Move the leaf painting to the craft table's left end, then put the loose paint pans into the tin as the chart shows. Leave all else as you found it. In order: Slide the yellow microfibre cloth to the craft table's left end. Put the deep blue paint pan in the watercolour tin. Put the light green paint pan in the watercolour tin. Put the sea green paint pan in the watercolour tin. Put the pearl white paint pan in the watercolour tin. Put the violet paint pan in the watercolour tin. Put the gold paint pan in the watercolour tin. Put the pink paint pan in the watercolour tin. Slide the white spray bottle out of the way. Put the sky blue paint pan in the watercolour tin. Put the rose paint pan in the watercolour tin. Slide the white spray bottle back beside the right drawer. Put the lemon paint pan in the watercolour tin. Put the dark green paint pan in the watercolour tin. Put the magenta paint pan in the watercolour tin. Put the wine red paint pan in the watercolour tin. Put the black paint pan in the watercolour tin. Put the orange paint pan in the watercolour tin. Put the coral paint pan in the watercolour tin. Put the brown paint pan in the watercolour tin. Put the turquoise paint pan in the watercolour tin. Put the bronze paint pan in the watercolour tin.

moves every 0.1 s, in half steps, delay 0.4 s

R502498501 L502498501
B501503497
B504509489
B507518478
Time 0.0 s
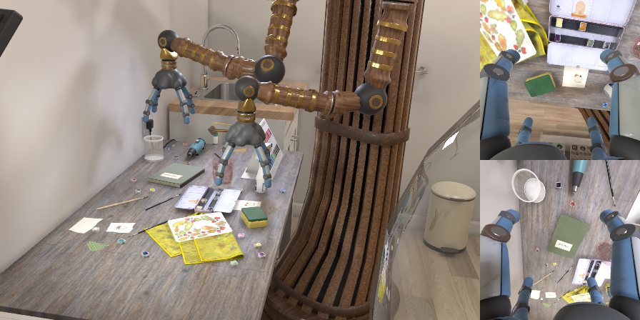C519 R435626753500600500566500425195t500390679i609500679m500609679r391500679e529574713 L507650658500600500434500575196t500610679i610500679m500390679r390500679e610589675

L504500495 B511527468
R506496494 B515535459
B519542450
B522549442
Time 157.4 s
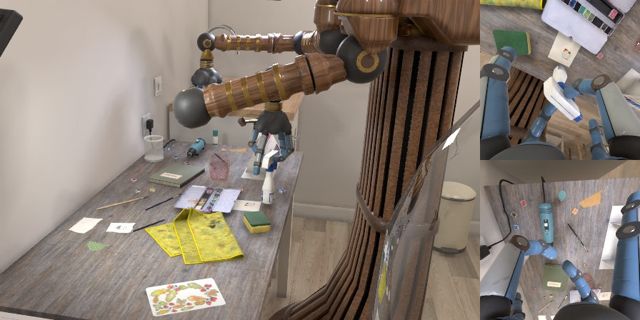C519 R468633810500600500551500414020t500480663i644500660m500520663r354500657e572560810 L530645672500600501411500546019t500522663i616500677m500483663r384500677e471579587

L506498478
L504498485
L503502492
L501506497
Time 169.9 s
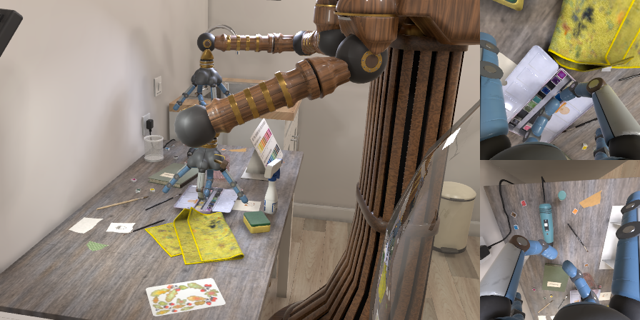C519 R468633810500600500551500414020t500480663i644500660m500520663r354500657e572560810 L474676663494599487480487403009t500514663i641500662m500486664r362500664e474587571

L503502503
L503500507
L503500503506500499500
L503502497514500498500
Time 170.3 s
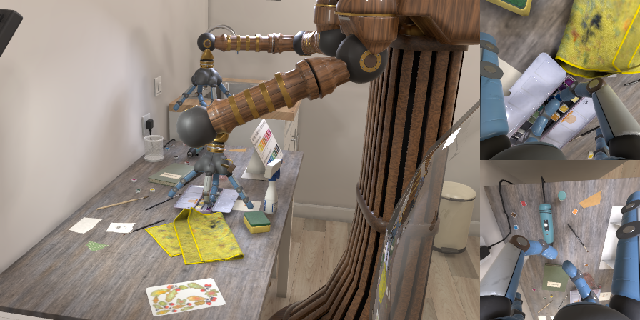C519 R468633810500600500551500414020t500480663i644500660m500520663r354500657e572560810 L479681663491598481480479404009t500514663i641500662m500486664r362500664e475589575

L504500494
L507498497
L508500499
hold
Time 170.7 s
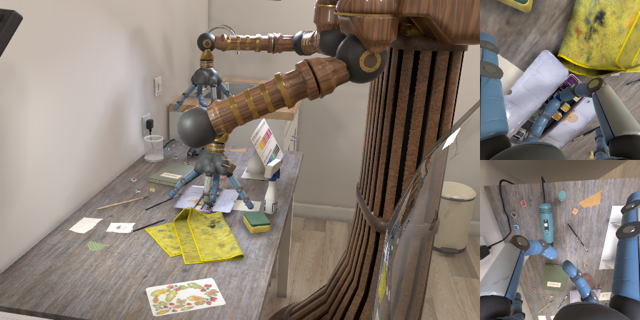C519 R468633810500600500551500414020t500480663i644500660m500520663r354500657e572560810 L479682664491598483480481404009t500514663i641500662m500486664r362500664e475590575

hold
L501500497502500499500
L500500496507500495500
L498500496510500493500
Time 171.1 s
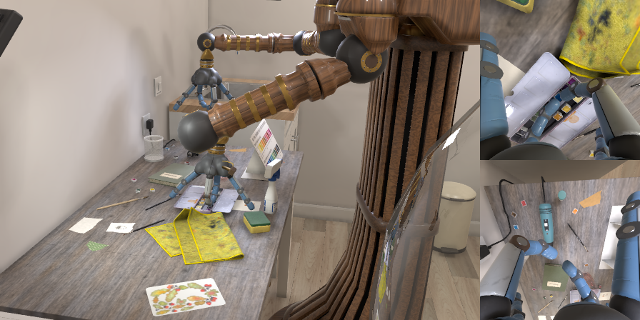C519 R468633810500600500551500414020t500480663i644500660m500520663r354500657e572560810 L480682663492599487480486403009t500514663i641500662m500486664r362500664e476591571

L498500495514500492500
L497500493516500491500e509506461
L498500495510500493500
hold
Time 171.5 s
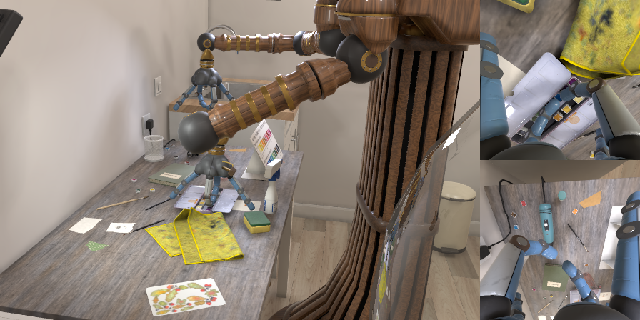C519 R468633810500600500551500414020t500480663i644500660m500520663r354500657e572560810 L480682663493599489480488403009t500514663i641500662m500486664r362500664e477591569

hold
Lt500499499m500502498r501500501
Lm500501500r501500500
L503498497t500501500m500499500r500500499
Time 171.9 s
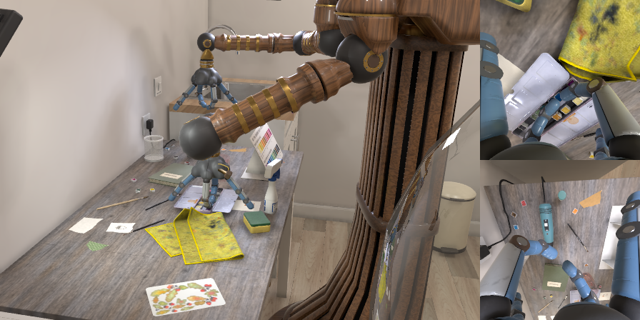C519 R468633810500600500551500414020t500480663i644500660m500520663r354500657e572560810 L479682663499600498480497402009t500514663i641500662m500486664r362500664e478593562

Lt500502500m500498500r499500499
Lt500503500m500497500
Lt500505500i502500498m500494500r496500497
Li504500497r494500496
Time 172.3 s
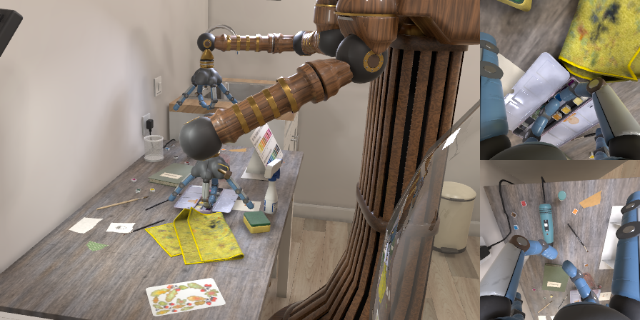C519 R468633810500600500551500414020t500480663i644500660m500520663r354500657e572560810 L479683663500600498480498402009t500514663i641500662m500486663r363500665e478593562

Li504500496m500497500r494500495
L502496499i503500497r496500497
L501486497i503500497r498500498
L502472499500498500500i503500497
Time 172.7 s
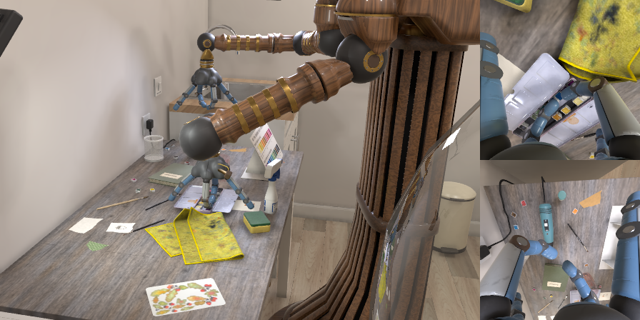C519 R468633810500600500551500414020t500480663i644500660m500520663r354500657e572560810 L479682663500600498480498402016t500518663i641500662m500482663r362500663e478593562

L508452509500488500500r499500499
L520438526501474502500i503500497
L536436552501456502500i503500497e492502552
L552446578501442502500i503500497e497514582
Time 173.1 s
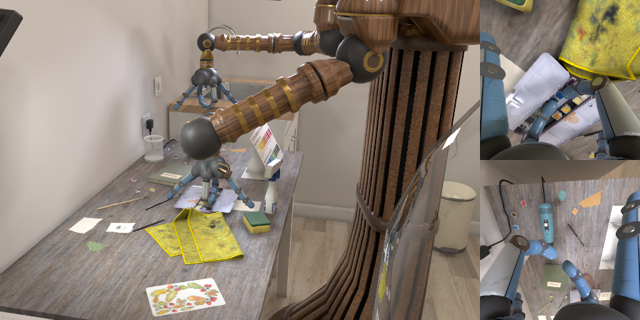C519 R468633810500600500551500414020t500480663i644500660m500520663r354500657e572560810 L479681663499600498480498402021t500520663i642500661m500480663r355500658e478592562

L560468592501434502500e507528600
L563490594501430502500i506500495e518538606
L563508594500434504500e526542609
L564520590500440504500i505500496e533540605
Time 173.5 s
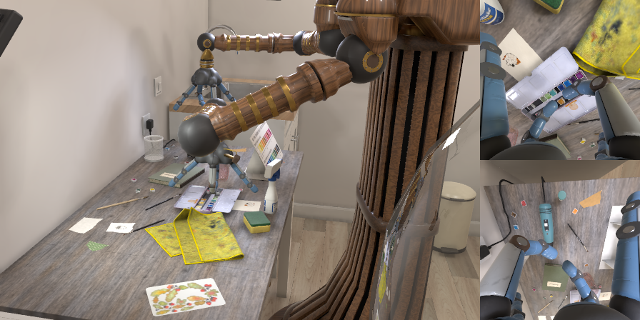C519 R468633810500600500551500414020t500480663i644500660m500520663r354500657e572560810 L483669669499600499500499400021t500520663i641500662m500480663r354500658e477591566

L553530575501454502500i503500497e533532584
L537534554503470501500
L520522526503486503500
hold
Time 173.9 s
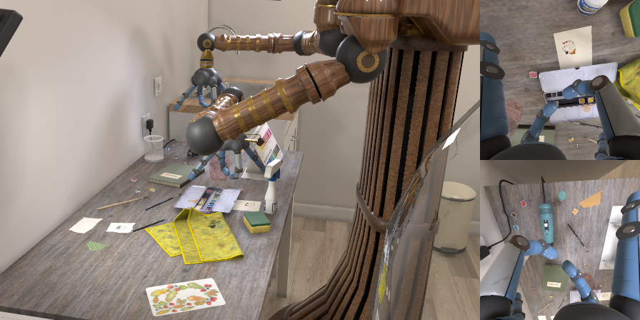C519 R468633810500600500551500414020t500480663i644500660m500520663r354500657e572560810 L497666690498600498549499413021t500520663i643500660m500480663r354500657e480599589

hold
hold
L502500499
hold
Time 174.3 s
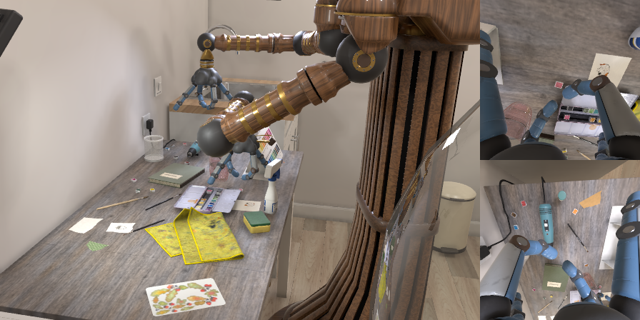C519 R468633810500600500551500414020t500480663i644500660m500520663r354500657e572560810 L505672702498600497570499428021t500520663i646500658m500480663r354500657e486604602

hold
hold
hold
hold
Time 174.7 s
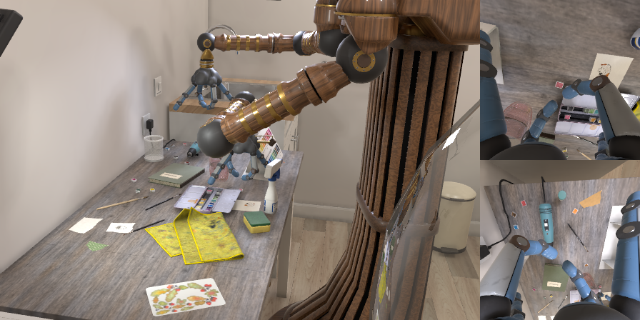C519 R468633810500600500551500414020t500480663i644500660m500520663r354500657e572560810 L505672702497600498569500428021t500520663i646500657m500480663r354500657e486604602

L501516497498500501500t500502499m500498499
L501534497
L502540499497500503500m500499500
L502540499
L504534498
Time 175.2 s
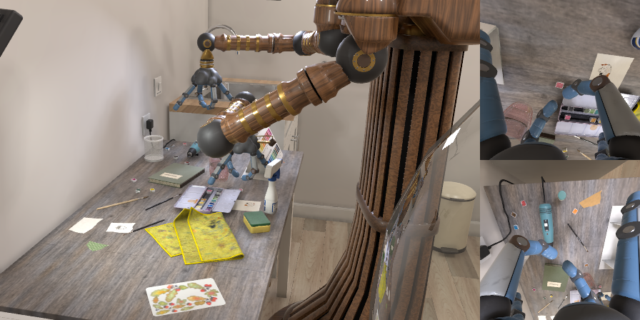C519 R468633810500600500551500414020t500480663i644500660m500520663r354500657e572560810 L505673702497600498569500428021t500520663i646500657m500480663r354500657e486604602

L501524497
L501510497e500498504
hold
hold
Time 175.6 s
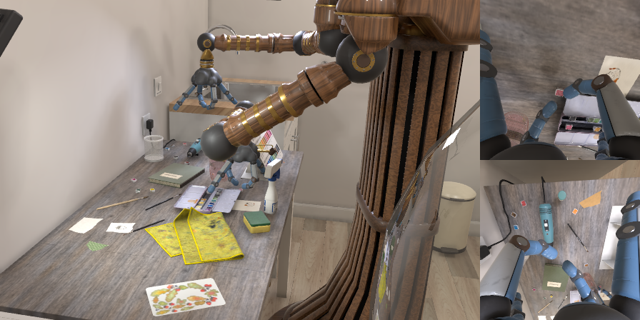C519 R468633810500600500551500414020t500480663i644500660m500520663r354500657e572560810 L505682703496600495569500428025t500522662i646500657m500478663r354500657e489607603

hold
Lt500498501m500503500
L501500497t500496501m500505500
Lt500495500m500505500
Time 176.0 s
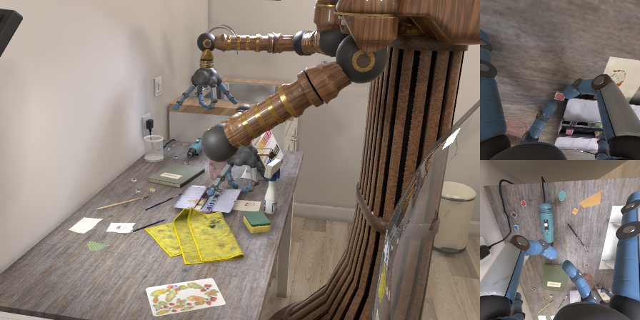C519 R468633810500600500551500414020t500480663i644500660m500520663r354500657e572560810 L505684702496600496569500428025t500522662i646500657m500478663r354500657e489608603

Lt500495500m500506500
Lt500495500m500506500
Lt500495500m500506500
Lt500495500m500506500
Lt500498498i498500502m500503497r502500502
Li495500504r505500504
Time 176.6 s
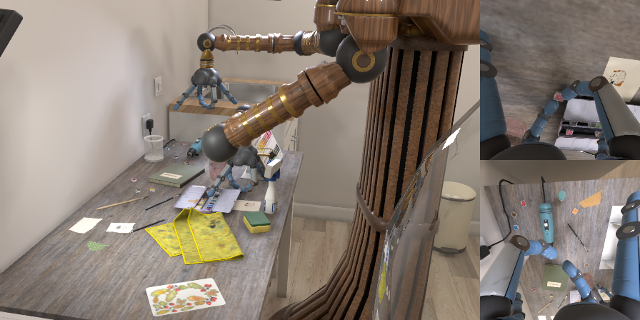C519 R468633810500600500551500414020t500480663i644500660m500520663r354500657e572560810 L505684702496600496569500428014t500517663i646500657m500483663r354500657e489608603

Li494500505r506500505
Li494500505r506500505
hold
hold
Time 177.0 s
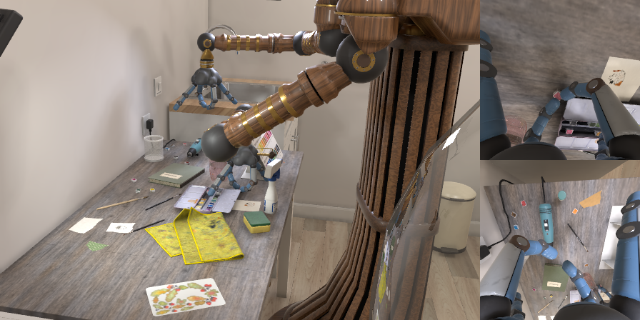C519 R468633810500600500551500414020t500480663i644500660m500520663r354500657e572560810 L505684702496600496569500428009t500514665i646500658m500486665r354500658e489608603

L501486497i497500502r502500501
L498474496500502500500
L484462488499516498500
L466456478498532496500
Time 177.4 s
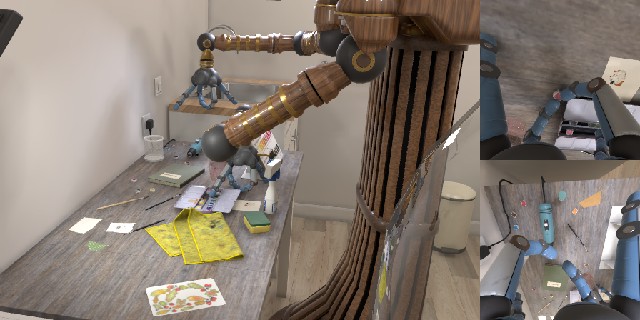C519 R468633810500600500551500414020t500480663i644500660m500520663r354500657e572560810 L505684702496600496569500428009t500515663i640500662m500486663r361500663e489608603

L451460469497548493500
L441472465494558492500e464448477
L440486463494562492500e468450481
L440494463492562492500e473456483
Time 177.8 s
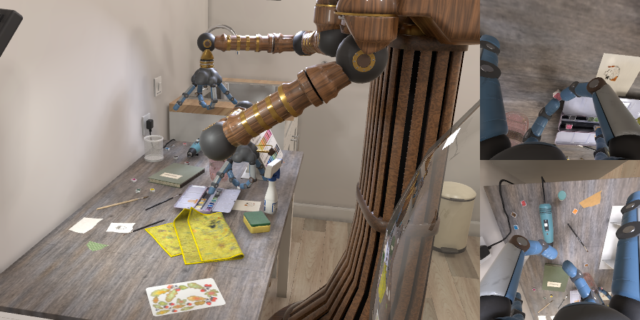C519 R468633810500600500551500414020t500480663i644500660m500520663r354500657e572560810 L503680701496600496565500424009t500515663i637500665m500486663r363500665e487606602

L440500463493560494500e479464487
L439506461493556494500e482466488
L446510467494546496500
L457510473496530500500
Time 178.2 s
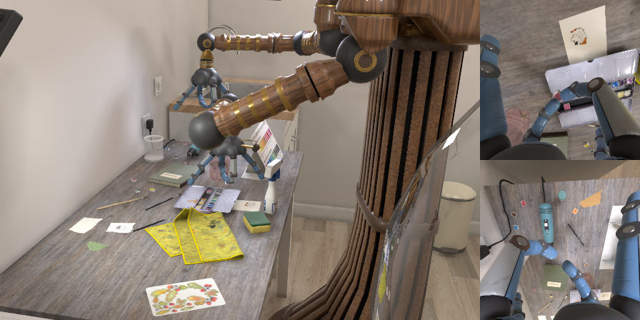C519 R468633810500600500551500414020t500480663i644500660m500520663r354500657e572560810 L493674695499600494535495406009t500515663i637500665m500486663r363500664e480596595

L478506484498514501500
hold
hold
hold
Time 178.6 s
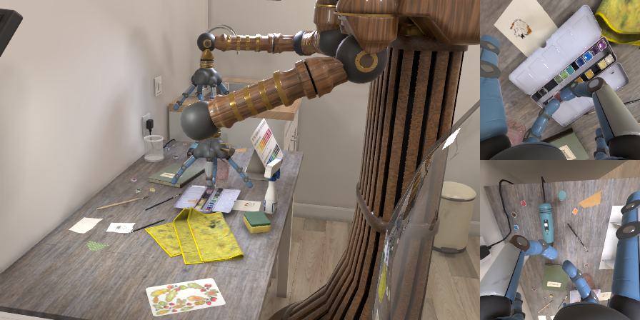C519 R468633810500600500551500414020t500480663i644500660m500520663r354500657e572560810 L478675687500599489486489402009t500515663i637500665m500486663r363500664e475589592

hold
L501498497
hold
hold
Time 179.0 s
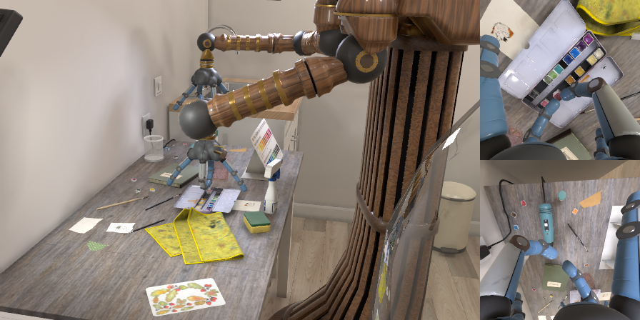C519 R468633810500600500551500414020t500480663i644500660m500520663r354500657e572560810 L475676685499599488480488403009t500515663i637500665m500486663r363500664e475588590

hold
L499514498497502499500
L497526499
L497524499497502499500
L499514498
L501508497
L504506498
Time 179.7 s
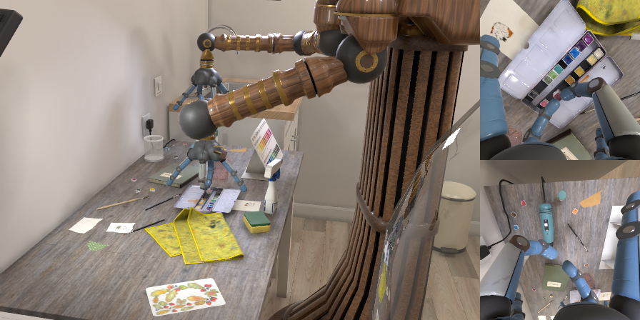C519 R468633810500600500551500414020t500480663i644500660m500520663r354500657e572560810 L474677685499599487480487403009t500515663i637500665m500486663r363500664e475588591

L499502498m499502499r500500501
L496498500
L494498501
Lr498500498
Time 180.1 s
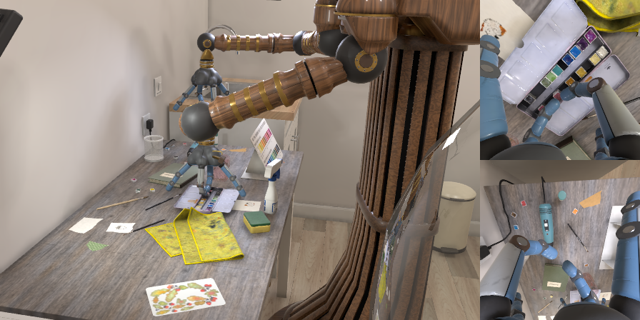C519 R468633810500600500551500414020t500480663i644500660m500520663r354500657e572560810 L474682685500599485479486403009t500515663i637500665m500486663r363500664e476590593

hold
L501500497
L503502497507500501500
L505502496513500501500
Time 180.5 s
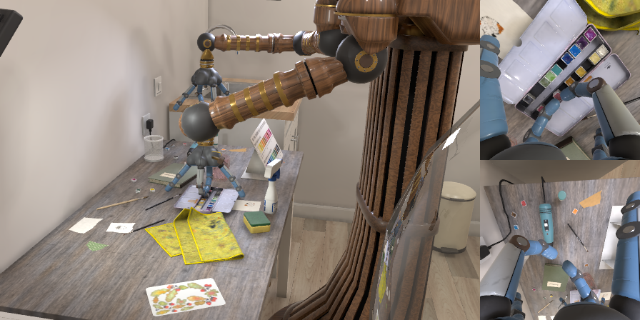C519 R468633810500600500551500414020t500480663i644500660m500520663r354500657e572560810 L473682685500599486479486403009t500515663i637500665m500486664r362500665e476590593

L504500494515500500500e501508462
L504498494517500499500
hold
L501498497504500500500
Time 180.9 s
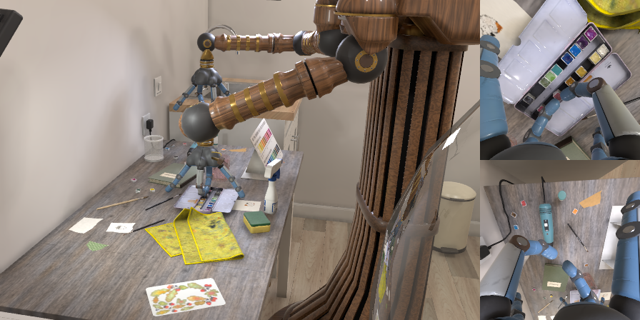C519 R468633810500600500551500414020t500480663i644500660m500520663r354500657e572560810 L473682685499599488479488403009t500515663i637500665m500486664r364500666e476591591

L502500499
hold
Lt500499499m500502499r496500497
Lm500501500r499500499
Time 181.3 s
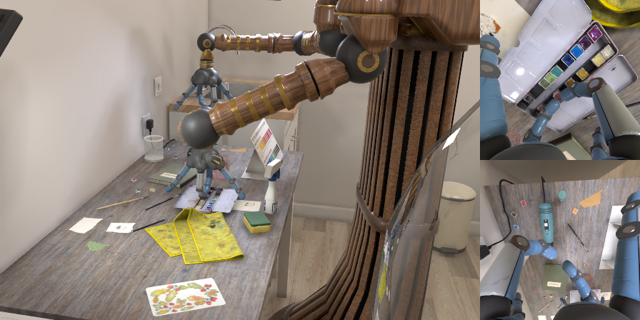C519 R468633810500600500551500414020t500480663i644500660m500520663r354500657e572560810 L473682685500600498479498402009t500515663i637500665m500486664r364500666e477593583

L501496497t500501500m500499500r501500500
Lt500502500m500498500r501500501
Lt500503500r503500502
Lt500505500i504500497m500494499r495500496
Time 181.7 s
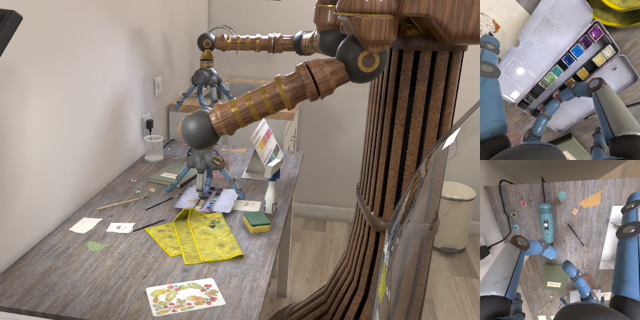C519 R468633810500600500551500414020t500480663i644500660m500520663r354500657e572560810 L473683685499600498479498402009t500515663i637500665m500486664r364500666e477593583

Li507500495r493500494
Li507500494r489500491
L502496499i504500496m500499500
L502488499i502500498r492500493
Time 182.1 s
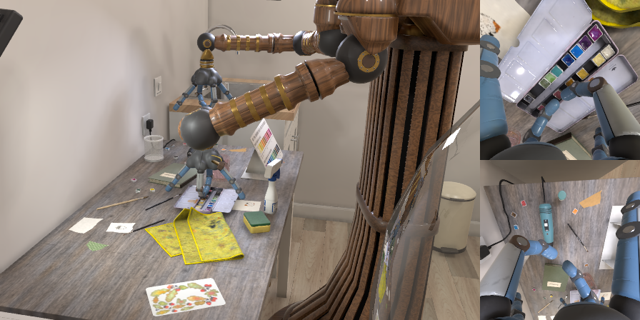C519 R468633810500600500551500414020t500480663i644500660m500520663r354500657e572560810 L473682685500600498479498402013t500516663i637500665m500484664r364500666e477593583

L502474499500502500500r495500496
L501450497500510500500r495500496
L503428497500520500500i505500496e480458500
L501406497500536500500e474438501
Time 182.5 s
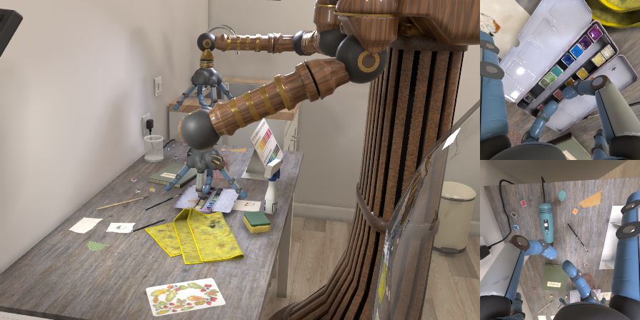C519 R468633810500600500551500414020t500480663i644500660m500520663r354500657e572560810 L473682685500600498479498402021t500520663i642500661m500480663r360500663e477593583

L502386499500550500500i502500498r498500498e473428503
L505378498499558498500e475424502
L512382493499564498500e478424499
L527392488499566498500e482432495
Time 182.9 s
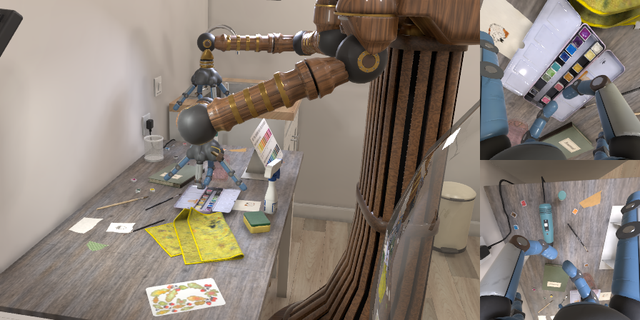C519 R468633810500600500551500414020t500480663i644500660m500520663r354500657e572560810 L473672685499600499471499404021t500520663i644500659m500480663r355500659e474587582

L546406480499566498500e488444492
L569434472499566498500e493462488
L587462464499568498500e496476486
L598482459499568498500e498488486
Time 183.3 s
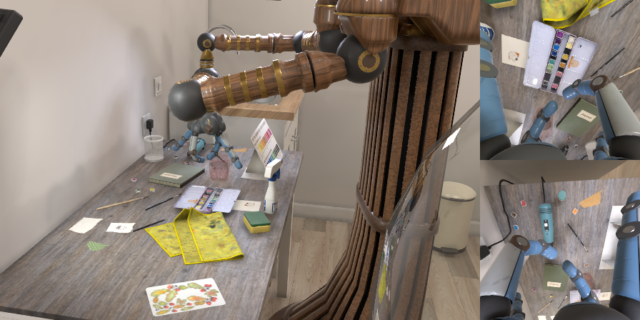C519 R468633810500600500551500414020t500480663i644500660m500520663r354500657e572560810 L474647684499600499434499425021t500520663i646500658m500480663r356500659e469571580

L603492457499566498500e500494489
L609498454498566496500e500498496
L612500453498566496500e500496504
L611500453499558498500e500502511
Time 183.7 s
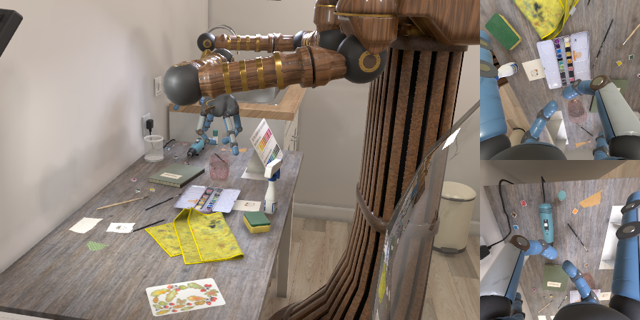C519 R468633810500600500551500414020t500480663i644500660m500520663r354500657e572560810 L488632679498600500405498467021t500520663i646500658m500480663r356500659e467561577

L607500455499550498500e501506517
L590500462499538498500e501504522
L570500469497526499500
L540500482
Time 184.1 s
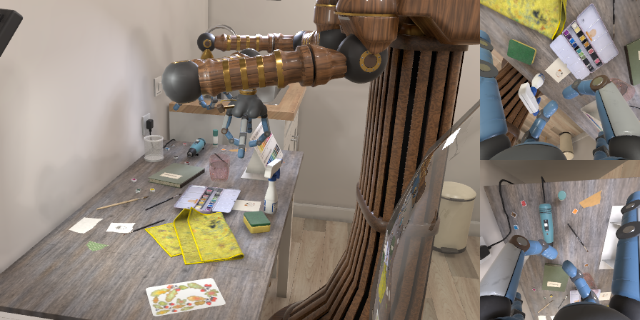C519 R468633810500600500551500414020t500480663i644500660m500520663r354500657e572560810 L508631670499600501401499512021t500520663i646500658m500480663r356500659e466560575

L515500494498504496500
hold
hold
hold
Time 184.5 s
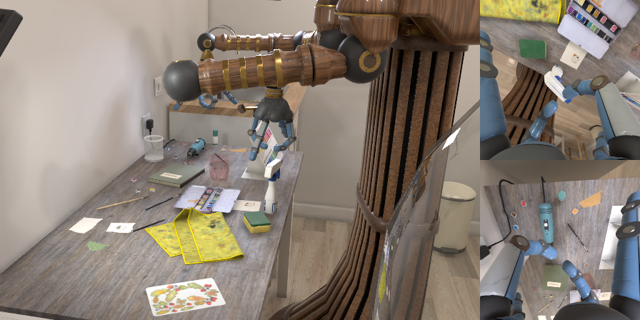C519 R468633810500600500551500414020t500480663i644500660m500520663r354500657e572560810 L530631661499600501411499546021t500520663i646500658m500480663r356500659e466560579

hold
hold
L503510501t500506500m500494500
L503520501t500511500m500489500
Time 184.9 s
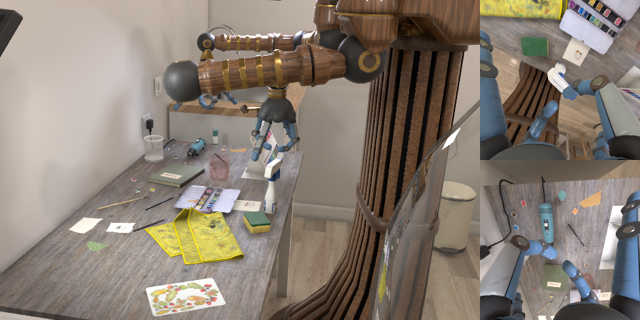C519 R468633810500600500551500414020t500480663i644500660m500520663r354500657e572560810 L532631660500600500412500548021t500520663i646500658m500480663r356500659e466560579

L504526500501500502500t500510500m500489500
L504530498
L501536497
L501540497
L504538498
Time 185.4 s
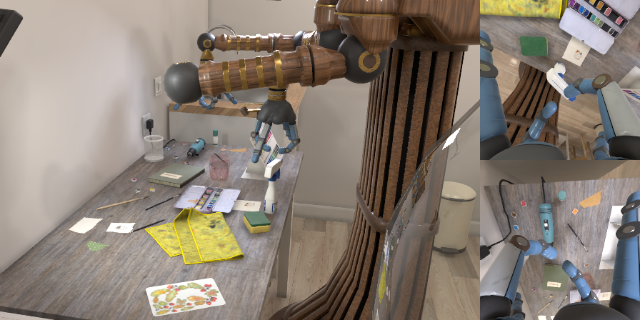C519 R468633810500600500551500414020t500480663i644500660m500520663r354500657e572560810 L532633660500600500412501548032t500526663i646500658m500475663r356500659e467562580

L504534498
L501524497
L501516497
hold
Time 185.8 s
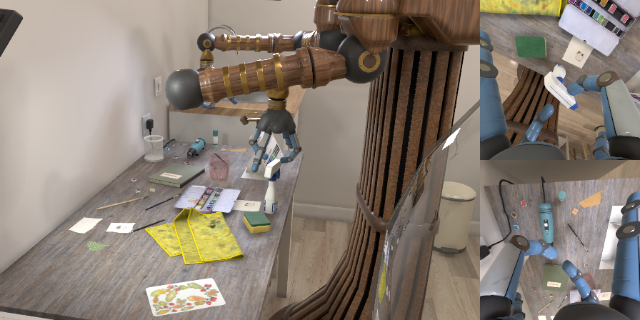C519 R468633810500600500551500414020t500480663i644500660m500520663r354500657e572560810 L532641660500600500412500548044t500532663i646500658m500468663r356500659e467566579

hold
hold
Lt500494500m500505500r498500498
hold
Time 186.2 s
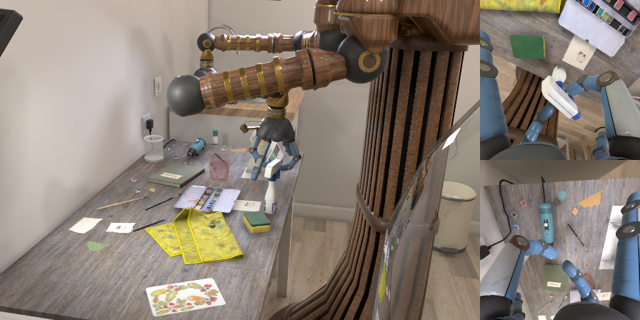C519 R468633810500600500551500414020t500480663i644500660m500520663r354500657e572560810 L532647660500600500412500548044t500532663i646500658m500468663r356500659e468570579

Lt500495500m500505500
Lt500495500m500505500
Lt500495500m500505500
Lt500495500m500505500
Lt500495500m500505500
